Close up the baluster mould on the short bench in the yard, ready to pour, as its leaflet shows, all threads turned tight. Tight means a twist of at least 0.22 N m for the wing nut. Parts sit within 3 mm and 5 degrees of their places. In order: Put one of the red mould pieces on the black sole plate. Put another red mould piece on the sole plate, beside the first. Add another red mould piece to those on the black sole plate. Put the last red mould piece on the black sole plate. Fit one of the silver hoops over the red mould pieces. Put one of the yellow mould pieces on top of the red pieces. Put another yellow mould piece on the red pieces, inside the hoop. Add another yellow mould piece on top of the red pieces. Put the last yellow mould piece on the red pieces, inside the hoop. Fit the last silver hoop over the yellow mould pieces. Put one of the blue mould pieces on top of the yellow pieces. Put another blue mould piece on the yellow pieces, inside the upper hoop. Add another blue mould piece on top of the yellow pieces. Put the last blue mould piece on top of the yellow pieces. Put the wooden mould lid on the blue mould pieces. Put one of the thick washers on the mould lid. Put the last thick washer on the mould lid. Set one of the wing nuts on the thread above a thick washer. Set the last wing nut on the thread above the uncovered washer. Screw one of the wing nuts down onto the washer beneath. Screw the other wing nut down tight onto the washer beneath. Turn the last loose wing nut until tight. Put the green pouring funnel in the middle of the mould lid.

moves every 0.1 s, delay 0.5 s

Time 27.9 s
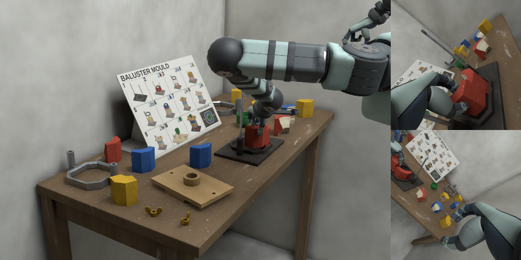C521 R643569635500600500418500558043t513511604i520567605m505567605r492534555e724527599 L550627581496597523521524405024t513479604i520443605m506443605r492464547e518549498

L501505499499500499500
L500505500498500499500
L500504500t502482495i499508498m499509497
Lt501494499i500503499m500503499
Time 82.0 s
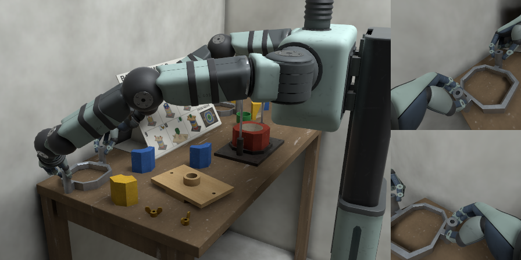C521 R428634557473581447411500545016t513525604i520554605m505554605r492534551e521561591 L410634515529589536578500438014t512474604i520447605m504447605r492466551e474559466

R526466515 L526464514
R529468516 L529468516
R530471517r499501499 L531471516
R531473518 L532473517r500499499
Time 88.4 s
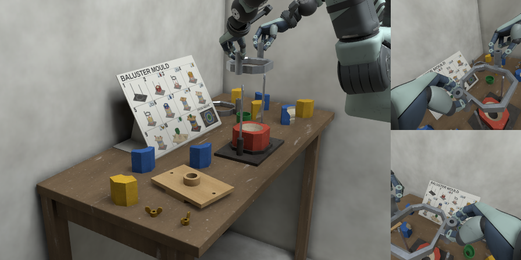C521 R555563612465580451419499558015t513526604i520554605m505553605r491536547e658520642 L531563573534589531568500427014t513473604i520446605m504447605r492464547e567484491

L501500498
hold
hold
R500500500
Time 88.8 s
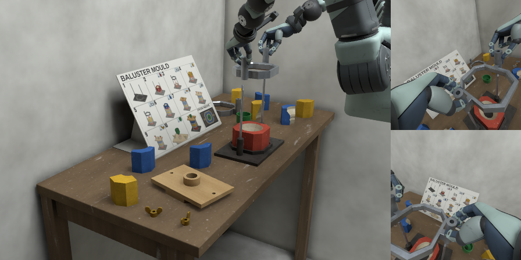C521 R560568614465580451418500558015t513526604i520554605m505553605r491536547e663525643 L536568575534589531568500427014t513473604i521447606m505446605r492464547e568484494

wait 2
R501505499501501501500 L499504498501501501500
R500509498501502502500 L498509497501502502500
R500510498 L498510497501502502500
R501508498500501501500 L499508498
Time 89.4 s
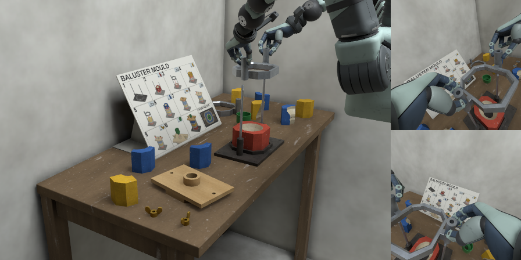C521 R560568614465580451418500558015t513526604i520554605m505553605r491536547e663525643 L536568575534589532568500427014t513474604i521447606m505447605r492464547e568484494

R501507499t500515495 L500506498
R501506500 L500506499
R501505500 L500506499
R501505500 L500505499
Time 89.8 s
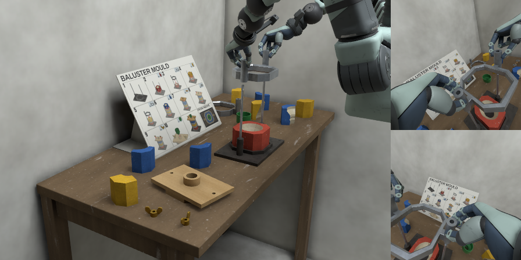C521 R560570613463580453419498559015t513526604i520554605m505553605r491536547e662526644 L536570575533589532567502426014t513474604i521447606m505447605r492464547e566485494

R501505499 L500504498
R501504499 L500504498
L500503498
R500501500 L500502498
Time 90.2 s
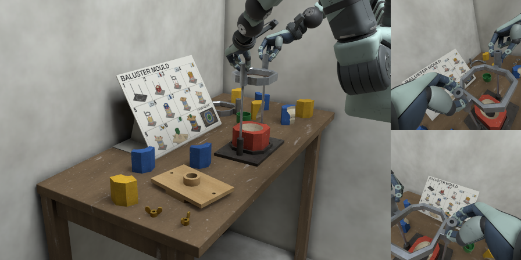C521 R560573613463580453420498559015t512526604i520554605m505553605r491536547e662527644 L535573575533589532567502425014t513474604i521447606m505447605r492464547e564486495

hold
R501501500
Rt502514495
hold
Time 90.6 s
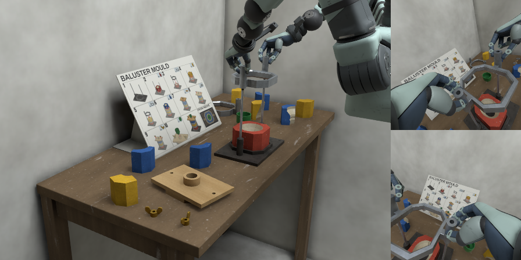C521 R560575613463580453420498559015t512526604i520554605m505553605r491536547e662528644 L535575575533589532567502425014t513474604i521447606m505447605r492464547e563486496

R501501500 L500502498
R501507499 L500507498
R501514499 L500514499t501485495i497511496
R501522500 L500522499
R500527500 L500528499
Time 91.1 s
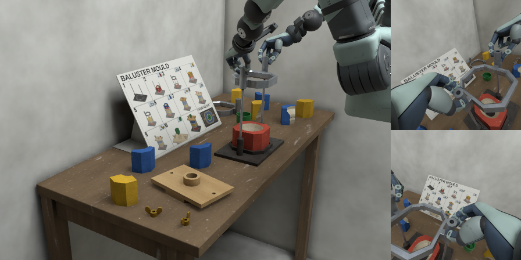C521 R560575613463580453420498559015t512526604i520554605m505553605r491536547e662528645 L535575575533589532566502425014t513474604i521447606m505447605r492464547e563486496

R500531500 L500531498
R501532499 L500532498
R501533499 L500533499
R501532500 L500533499
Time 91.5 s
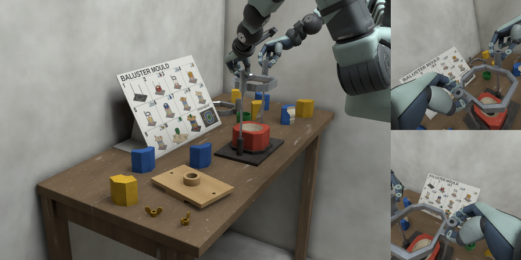C521 R560579613463580453420498559015t512526604i520554605m505553605r491536547e662529645 L535579575533589532567502425014t513474604i520447606m505447605r492464547e561487498

R501532500e493517504 L500532499500500499500
R501532499e493518504 L500532499
R501531499 L501530499
R501528500 L501527499
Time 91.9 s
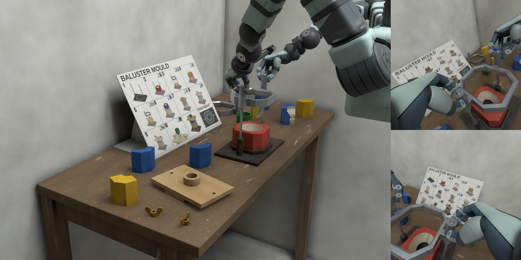C521 R560592613463580453420498559015t512526604i520554605m505553605r491536547e660534647 L535592575533589532567502425015t513474604i519447606m505447605r492464547e554493503

R501522500499500500500 L501521499
R501515499 L501516498
R501511499 L500511498
R501509499 L500509499
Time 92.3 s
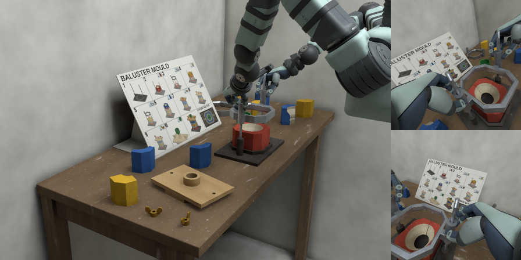C521 R560606613463580453420498560015t512526604i520554605m505553605r491536547e657540649 L535606575533589531566501425015t513474604i519447605m505447605r492464547e545502509

R501508499t503515496 L500508499
R501508499t502511497i499494499m500494498 L501508499t501488496i499508497m500505498
Rt501504499i500498499m500498499 Lt500496499i500503499m500502499
Rt499500500i500501500m500501500 Lt500501500i500499500m500499500
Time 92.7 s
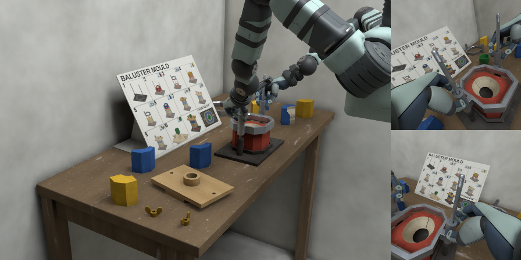C521 R560615613463580452420499559015t512526604i520554605m505553605r491536547e654545650 L535615575533589531566501425015t513474604i519447605m505447605r492464547e540509513

Rt499499500
Ri500501500m500501500 Li499499500m500499500
Rt500499500i500501500m500501500 Lt500501500i500499500m500499500
Rt500497500i500503500m500503500 Lt500503500i500497500m500497500
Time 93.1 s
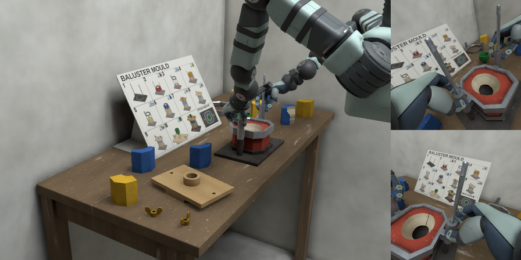C521 R560618613463580452420498559015t513525604i520554605m505553605r491536547e653546650 L535618575533589531566501425015t513475604i519447605m505447605r492464547e538513514

Rt500493500i500506500m500507500r500499502 Lt500507500i500493500m500492500r500501502
Rt500491500i500508500m500508500r501498505 Lt500509500i500491500m500489500r500502505
Rr501498507 Lm500493500r500502507
Lr500501505
Rm500502500r500500504 Lr500500504
hold
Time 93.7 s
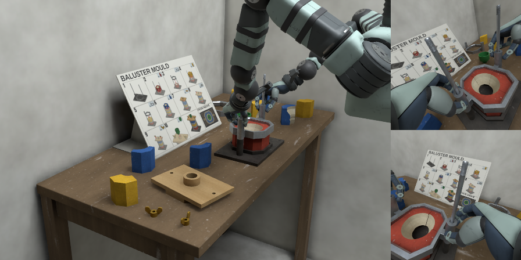C521 R560618613463580452420498560022t512522604i520557605m505556605r491536547e653546650 L535618575533589531566501425022t513478604i519443606m505444605r492464547e538513514

R500500499t501500500
hold
hold
hold
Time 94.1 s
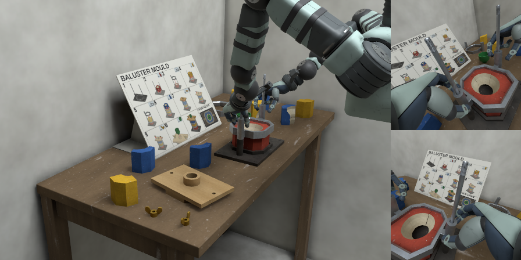C521 R560618613463580452420498560037t512514604i520564605m505564605r492534554e653546650 L535618575533589531566501425038t513485604i519435606m505435605r492466554e538513514

hold
hold
hold
R500501499
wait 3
R501491499 L501491499
R501480499501500500500 L499481498t500502500i500499500m500499500
R502470500503498498500 L493476492499502501500t500505500i500495500m500495500
R504463503505496496500 L484478485497505502500t500508500i500493500m500493500
R508456511510493493500 L471485475495509504500m500494500
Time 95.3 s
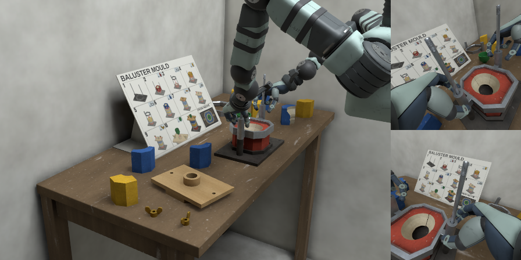C521 R560618613463580452420498560038t513514604i520564605m505565605r492534555e653546650 L535618575533589531566501425038t513486604i519435606m505435605r492466555e538513514

R513452519514490491500 L461491468493512506500
R518452526518487489500e519478492 L456496463492514507500
R523454531520485489500 L454498461492516508500
R525456533520485490500 L454500461492517509500
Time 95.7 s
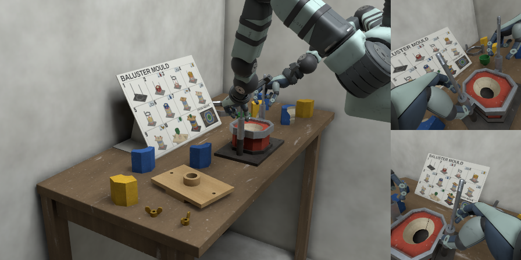C521 R560612613463580453419498559038t513514604i520564605m505565605r492534555e655542649 L535612574533589531566501425039t513486604i519435606m505435606r492466555e541507511

R524460532519486491500 L454500461491517510500
R522466529517488493500 L454500461492518512500
R519473525514491495500 L455501461492519512500
R516483520510493496500e505501499 L455501460493519512500
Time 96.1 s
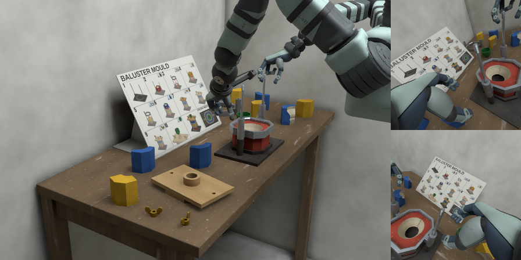C521 R564593619477590463413498549038t513514604i520564605m505565605r492534555e662532646 L521607563531593519555499416053t513493604i519428606m506428606r492466555e540504501

R513492516507495497500e503507502 L455501460494518513500
R507498509e502504501 L455501460495517513500
L455501460496517513500
L455502459497517513500
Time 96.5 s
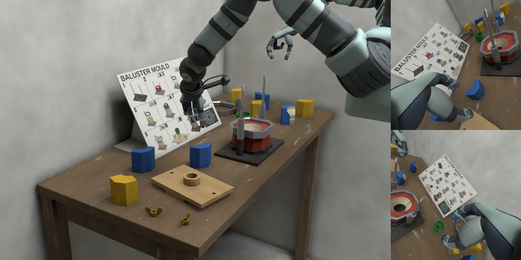C521 R575576634495599487404499529038t513514604i520564605m505565605r492534555e668526643 L501606545520598500533493406053t513494604i519428606m506428606r492466555e536507497

L455505459498515512500
L458509462499513510500
L464513467499511509500
L476520477499507507500
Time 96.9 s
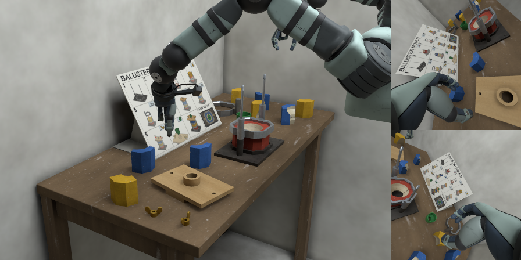C521 R581569643500600499402500520038t513514604i520564605m505565605r492534555e670528642 L481606528500599487507487401053t513494604i519428606m506428606r492466555e531514493

L488526489500504504500
L496523496
L499515499
L501508500
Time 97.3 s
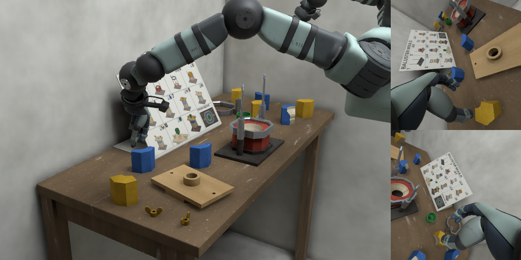C521 R581569643500600500402500520038t513514604i520564605m505565605r492534555e670527642 L459608509478596486484482403053t513494604i519428606m506428606r492466555e524528483

L501505500
hold
L501502500
hold
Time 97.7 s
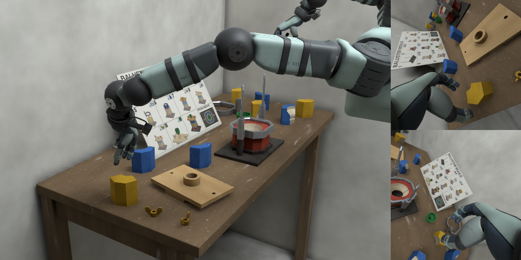C521 R581569643500600500402500520038t513514604i520564605m505565605r492534555e670527642 L452618502471595487477480405053t513494604i519428606m506428606r492466555e520542479

hold
hold
L501509499
L501518499499500499500
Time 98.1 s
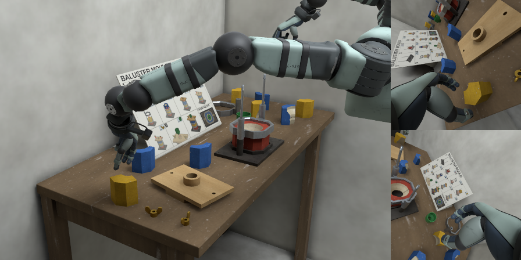C521 R581569643500600500402500520038t513514604i520564605m505565605r492534555e670527642 L452620502471595487478480405053t513494604i519428606m506428606r492466555e520543479

L501524499
L500525500t500497500i500501500m500502500
L500522500t500498500i500499500m500501500
L501517500t500491500i500503500m500504499r500500499
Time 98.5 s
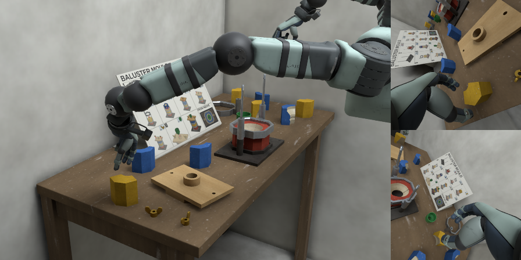C521 R581569643500600500402500520038t513514604i520564605m505565605r492534555e670527642 L452620502471595487478480405053t513494604i519428606m506428606r492466555e520543479

L501509500t500498500i501500500m500502500r500500501
Lt500496500i500504500m500504500
Lt500496500i500506500m500507500r500500501
Li500509500m500505500
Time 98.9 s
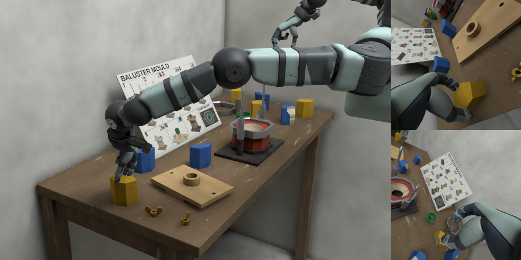C521 R581569643500600500402500520038t513514604i520564605m505565605r492534555e670527642 L452630502472595486478479405052t513493604i519428606m506429606r492466555e519551479

Lt500496500i500505500m500505500
Lt500501500i500505500m500505500
Lt500494499i500504499m500504499r500500499
Lt501483496i499509498m499507497r500500497
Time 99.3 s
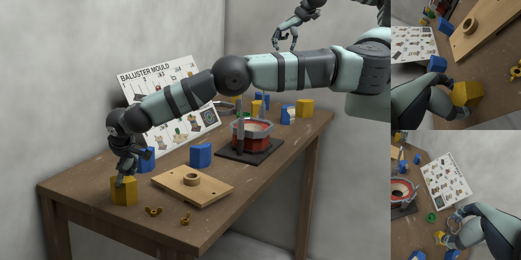C521 R581569643500600500402500520038t513514604i520564605m505565605r492534555e670527642 L452634502472595486478479405044t513488604i520431606m505432605r492466556e519555479

Lt502473493i499511497m499510496
L501499499i499511497m499511496
L501493499t502474493i499513497m500512497r500500498
L502485500t502475493r500500498
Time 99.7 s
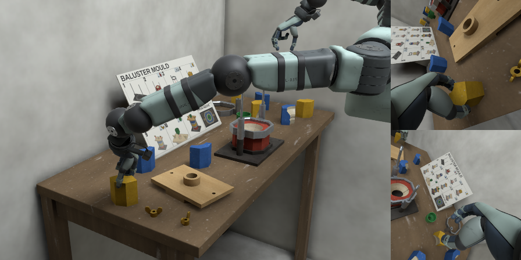C521 R581569643500600500402500520038t513514604i520564605m505565605r492534555e670527642 L452633502472595486478479405036t513486605i520438606m506438606r492466556e519555479

L503475502t502476493r500500498
L504466505500499500500m499512496r500500498
L510460514500498500500
R502501500 L518458523500497500500t502474492m499513496r500500498
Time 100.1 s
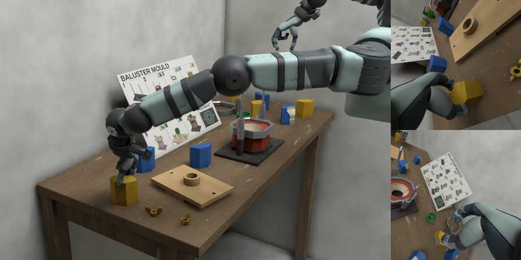C521 R581569643500600500402500520038t513514604i520564605m505565605r492534555e670527642 L452634502472595486478479405032t513483604i519439605m505438605r492466553e519555479

L525458532500497500500
L530460538499496500500t501476493i499512497m499512496r500499498
L533463542499496500500t501478493m499511496
L534466544500496500500t501479494i499511498m499511497
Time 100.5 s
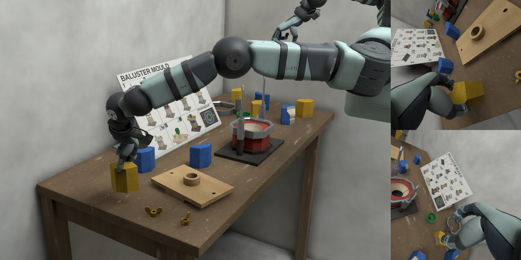C521 R581569643500600500402500520038t513514604i520564605m505565605r492534555e670527642 L453622504472595486479479404032t513483604i520439605m506438605r492466550e520546480

L535468544500496499500m499510497r500499499
L536469543500495499500t501479495
L538469542500495500500t501480495
L540469539500495500500i500510498r500499499
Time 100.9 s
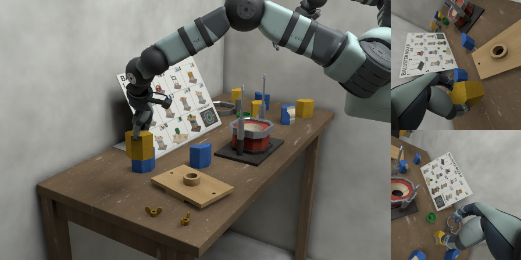C521 R581569643500600500402500520038t513514604i520564605m505565605r492534555e670528642 L463604518472595484484479404032t513483604i519439605m506438605r492466548e526522491

L543470537500495500500t501481495
L545470535500495500500m500509497
L547471532500495500500
L549471529500495500500
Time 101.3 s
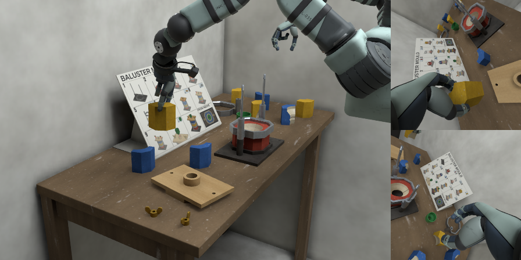C521 R581569643500600500402500520038t513514604i520564605m505565605r492534555e670528642 L478590537473595482491479403032t513483604i519439605m505438605r492464547e539506504

L551472527500494500500t501479495m499510497e546483503
L552473525500494500500e541484493
L551474523500495500500e533485483
L551475522500495500500e520487474
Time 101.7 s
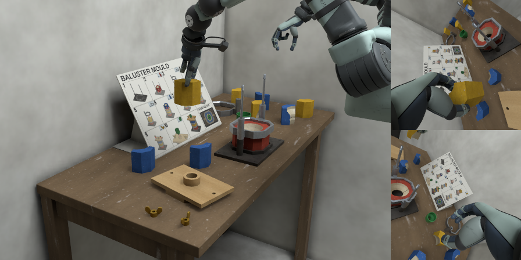C521 R581569643500600500402500520038t513514604i520564605m505565605r492534555e670528642 L493579552474595481497479402032t513483604i520439605m505438605r492464546e557494512

L551481522501496500500e503490468
L552488522501496500500e495494476
L549506521500496500500e491500494
L544528519500495500500e485505510
